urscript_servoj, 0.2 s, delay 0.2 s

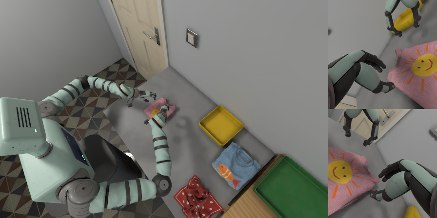R joints 62 43 -54 98 57 -60 49, 587 -58 104, 21 10 -97, 79 57 23, 36, tips 13 15 105, 18 64 105, 3 64 106. L joints 61 49 -58 104 49 -61 64, 578 87 101, 25 -9 -96, -85 46 -26, 38, tips 12 -14 104, 18 -64 105, 3 -65 106. Torso joints 233. Base. Camera 371 -455 983, 22 43 -88, 77 -63 -11
servoj([1.0805, 0.7456, -0.9404, 1.7060, 0.9984, -1.0548, 0.8538]) # right
rq_move(141) # right
set_thumb([0.013, 0.015, 0.105]) # right
set_index([0.018, 0.064, 0.105]) # right
set_middle([0.003, 0.064, 0.106]) # right
servoj([1.0690, 0.8476, -1.0056, 1.8164, 0.8592, -1.0673, 1.1109]) # left
rq_move(136) # left
set_thumb([0.012, -0.014, 0.104]) # left
set_index([0.018, -0.064, 0.105]) # left
set_middle([0.003, -0.065, 0.106]) # left
set_torso([0.233])
set_base([0.000, 0.000, 0.0000])

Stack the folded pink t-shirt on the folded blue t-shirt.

servoj([1.0957, 0.7707, -0.9768, 1.5404, 1.2172, -0.7166, 0.3698]) # right
rq_move(127) # right
set_thumb([0.013, 0.013, 0.105]) # right
set_index([0.018, 0.066, 0.105]) # right
set_middle([0.003, 0.065, 0.106]) # right
servoj([1.0910, 0.9042, -1.0672, 1.6756, 0.9749, -0.6614, 0.7101]) # left
rq_move(117) # left
set_thumb([0.012, -0.011, 0.104]) # left
set_index([0.018, -0.067, 0.105]) # left
set_middle([0.003, -0.067, 0.106]) # left
set_base([0.000, 0.000, 0.0002])
